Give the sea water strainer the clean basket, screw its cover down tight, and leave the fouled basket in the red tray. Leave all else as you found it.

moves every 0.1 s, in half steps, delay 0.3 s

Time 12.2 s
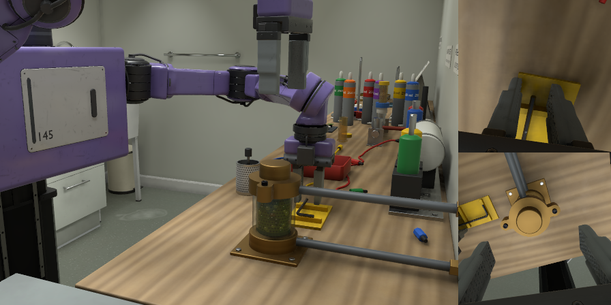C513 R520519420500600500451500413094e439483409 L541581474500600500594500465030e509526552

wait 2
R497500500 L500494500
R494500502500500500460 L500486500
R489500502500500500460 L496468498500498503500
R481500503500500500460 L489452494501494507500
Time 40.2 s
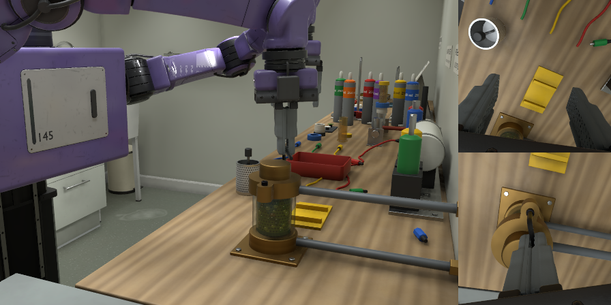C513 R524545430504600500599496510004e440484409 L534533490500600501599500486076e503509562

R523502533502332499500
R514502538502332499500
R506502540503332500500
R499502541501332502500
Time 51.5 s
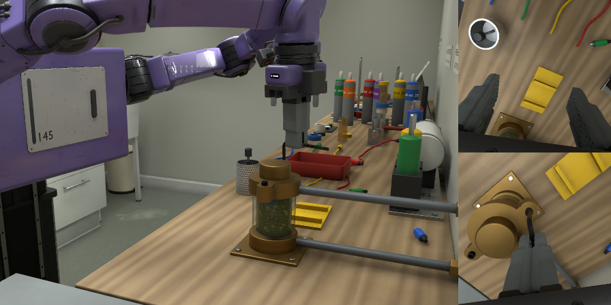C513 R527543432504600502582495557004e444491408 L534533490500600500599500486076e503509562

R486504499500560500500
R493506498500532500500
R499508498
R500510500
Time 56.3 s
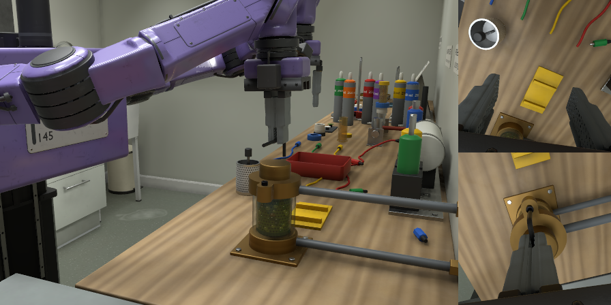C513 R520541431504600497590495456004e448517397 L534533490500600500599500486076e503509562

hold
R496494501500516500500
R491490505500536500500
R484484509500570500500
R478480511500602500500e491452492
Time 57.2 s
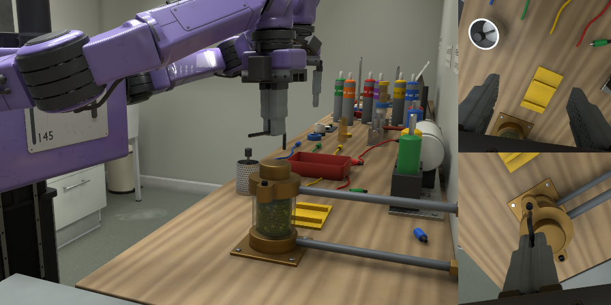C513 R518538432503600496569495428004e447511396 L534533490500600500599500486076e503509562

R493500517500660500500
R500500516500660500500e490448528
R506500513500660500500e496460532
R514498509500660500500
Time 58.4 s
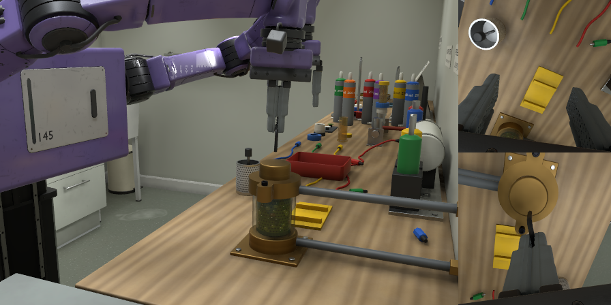C513 R520537435495600501401495511004e444492406 L534533490500600500599500486076e503509562

R512500450500658500500e487482488
R504500446500658500500e479474479
R497500444500660500500e473466475
R490500443500660500500e468458475
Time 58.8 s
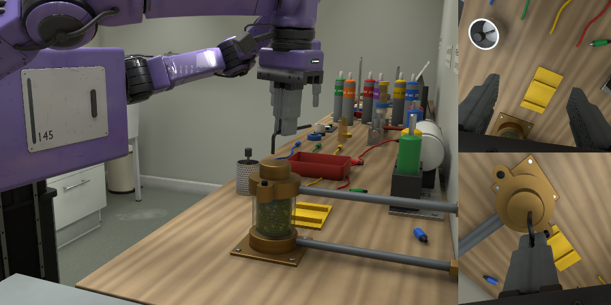C513 R523537430497600504441495580004e443490408 L534533490500600500599500486076e503509562

R481500445500660500500e462450480
R475500447500658500500e458446486
R469500450500658500500e455442494
R463500455500658500500e453442504
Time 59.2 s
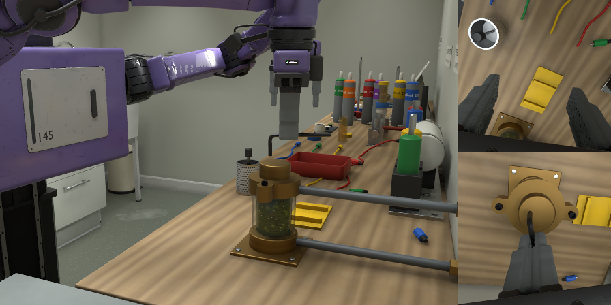C513 R523538421501600505519495598004e440486405 L534533490500600500599500486076e503509562

R457500460500660500500e452442515
R455500467500660500500e454444527
R453502477500658500500
R454504484500656500500
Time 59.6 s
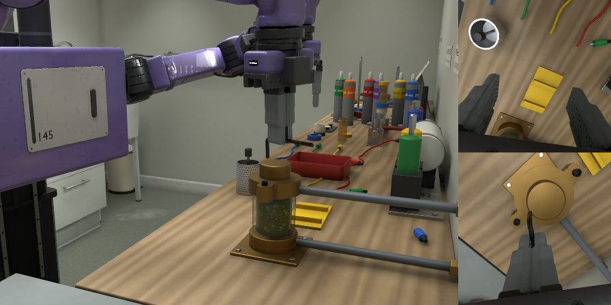C513 R518538414504600502585495553004e434478403 L534533490500600500599500486076e503509562

R459512496500650500500
R466518503500638500500
R475518508500612500500
R482516507500584500500
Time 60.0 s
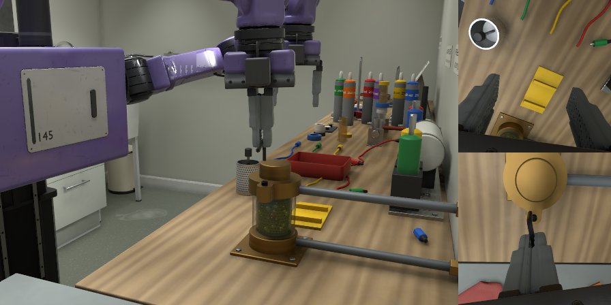C513 R512538411505600499597495475004e427469408 L534533490500600501599500486076e503509562

R491510505500552500500
hold
hold
hold
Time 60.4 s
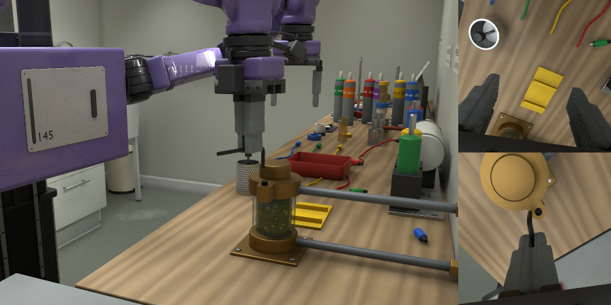C513 R508541412503600496567495426004e425466417 L534533490500600500599500486076e503509562

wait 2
R500504497
R501508492503498500500
R502514485506498500500e506508473
R504518480508498501500
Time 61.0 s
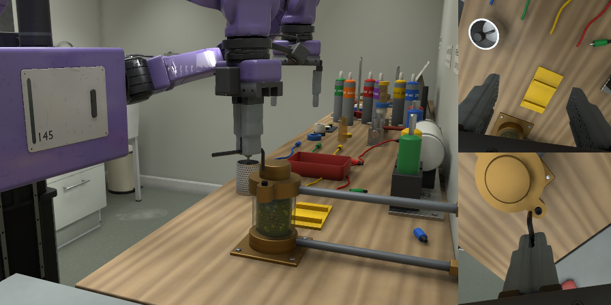C513 R507541412503600496561495421004e425466419 L534533490500600500599500486076e503509562

R504518483
R502516487
R500512494503500500500
R499512498
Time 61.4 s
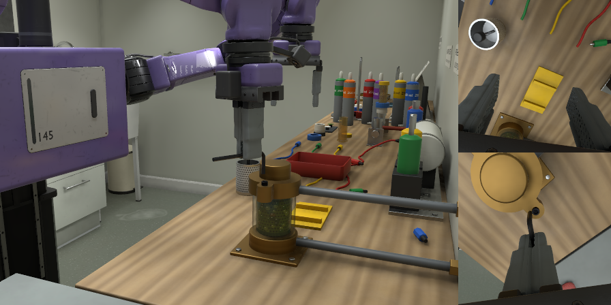C513 R508543410503600498561497421004e425467416 L534533490500600500599500486076e503509562

R499510498
R499508498
R500506500
hold
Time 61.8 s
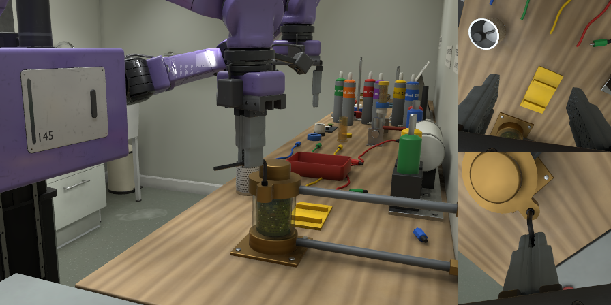C513 R508545409502600500561499421004e426468414 L534533490500600500599500486076e503509562

hold
R506502495500464500500
R512502489500428500500
R521502484500384500500
R529502485500356500500
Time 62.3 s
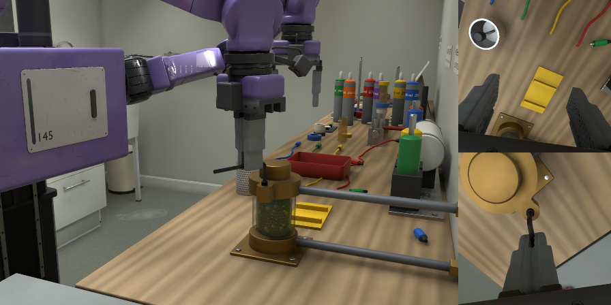C513 R508546409503600501561499421004e426468414 L534533490500600500599500486076e503509562

R536502490500340500500e531548436
R540502497500332500500
R541502504502328499500
R539502514502328499500
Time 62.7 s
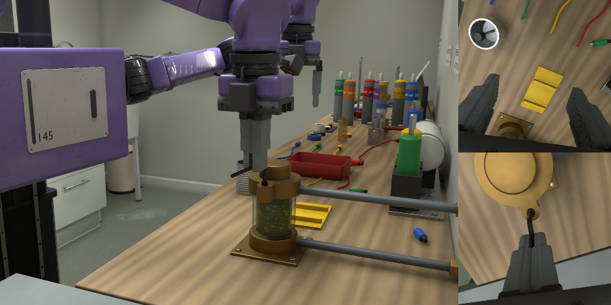C513 R510546407502600502590499456004e428470408 L534533490500600500599500486076e503509562

R534502521502326499500
R528502529502326499500e535554483
R522502534503326500500e531550487
R513502539501326502500e525544489
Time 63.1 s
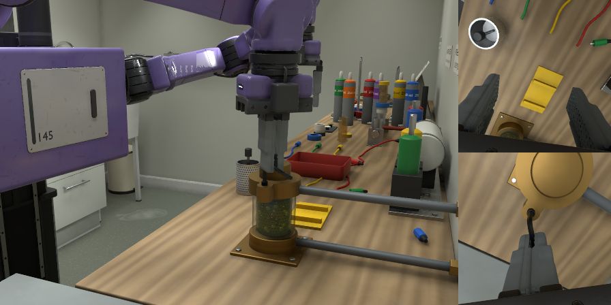C513 R516546406500600502591499541004e433478401 L534533490500600501599500486076e503509562

R503502540501328502500e516534488
R494502539501328502500e508526485
R485502537501328502500e502520477
R478502533501326502500e496516469
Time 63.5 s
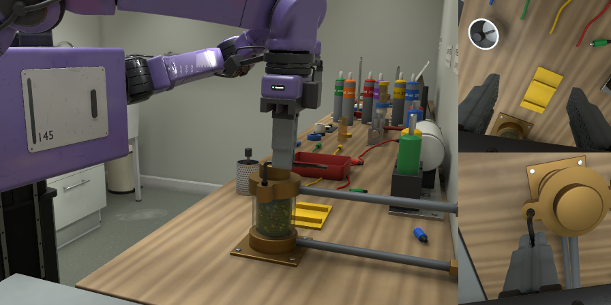C513 R520546411498600501526499597004e438486399 L534533490500600500599500486076e503509562

R471502528501326502500e491518460
R465502520501326502500e486518451
R461502513501326502500e484524445
R459500504501326502500e481528439
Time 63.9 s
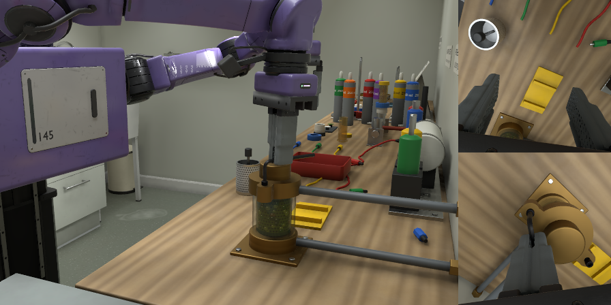C513 R519546417498600499441500581004e439489397 L534533490500600500599500486076e503509562

R459502496501326502500e482536436
R461500486501326502500e480544435
R465500478501328502500e483552438
R469500471500328503500e483558444
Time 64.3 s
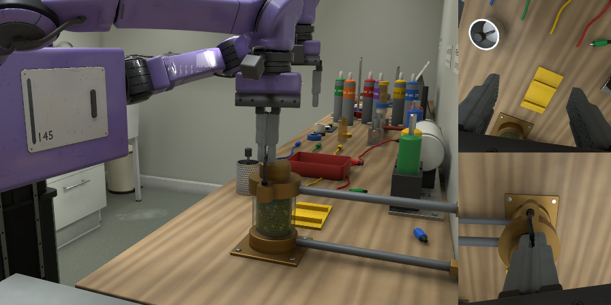C513 R514546420499600497400499505004e437492389 L534533490500600500599500486076e503509562

R477500464498328501500e486562451
R484502461498328501500e491566460
R494502460500328500500e498568470
R501502459500332500500e504566480
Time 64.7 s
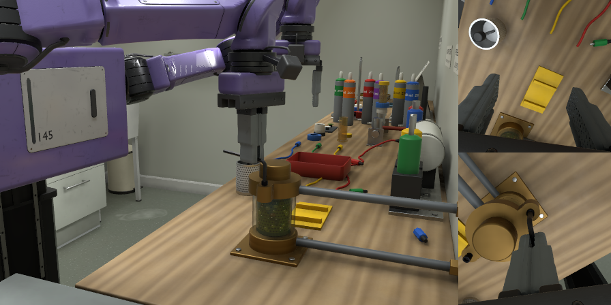C513 R508546418501600498434499425004e434499379 L534533490500600500599500486076e503509562

R508502464500350500500e508558491
R512500471500376500500e510546499
R510494481499418498500
R505488490499458498500
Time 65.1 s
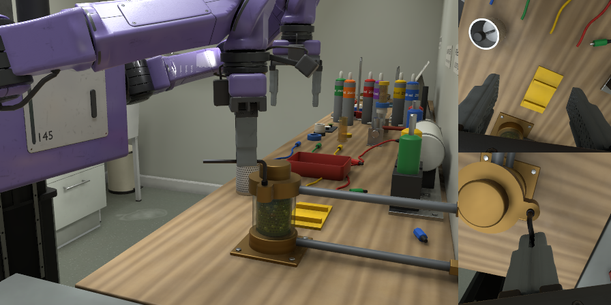C513 R507546412502600500517499401004e433509374 L534533490500600500599500486076e503509562

R499486498499502498500
R494488508499540498500
R490494519500584500500e493464501
R488496529500620500500e490450504
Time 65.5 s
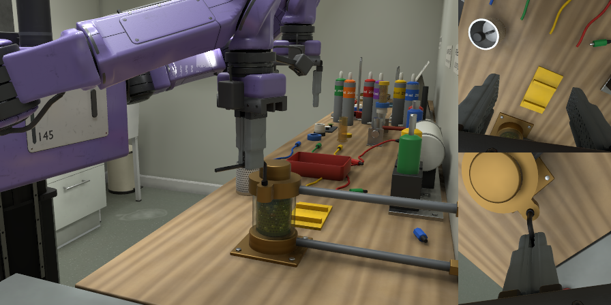C513 R508545408502600501565499424004e434514374 L534533490500600500599500486076e503509562

R492498533500646500500e495444512
R497500537500658500500e498436523
R506500537500664500500e505436533
R513500536500666500500e508436543
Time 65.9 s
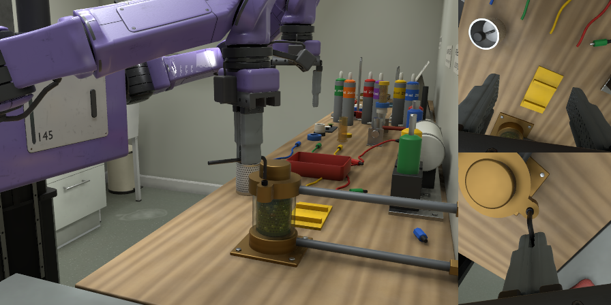C513 R507544410503600500538499407004e433510374 L534533490500600501599500486076e503509562

R520498533500666500500e512442550
R526500527500666500500e515446556
R533498519500666500500e517454559
R536498511499666498500e519460561
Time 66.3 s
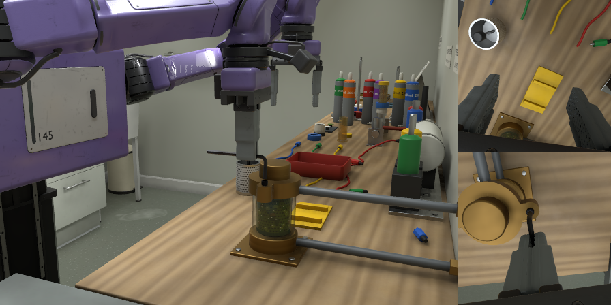C513 R507544416501600498458499409004e433500378 L534533490500600501599500486076e503509562

R538498504499666498500
R539500496499666498500
R538500488499666498500
R534498481499666498500e514486546
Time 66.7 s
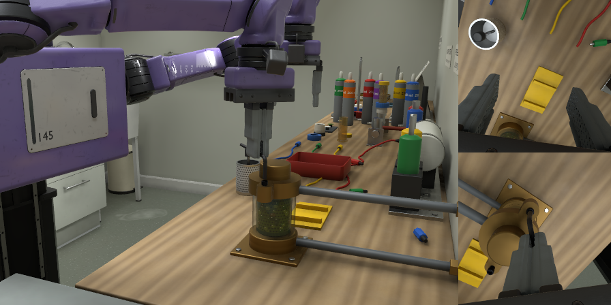C513 R512544419499600498404498473004e436493387 L534533490500600501599500486076e503509562

R529498475499666498500
R523498469499666498500
R514498464500664500500
R507498462500664500500
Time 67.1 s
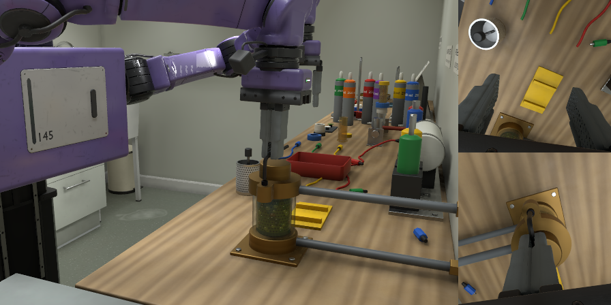C513 R517544418497600498417499555004e438488396 L534533490500600501599500486076e503509562

R498498462500664500500e486478505
R491498463499666498500e480472501
R483500465499666498500
R475498469499666498500
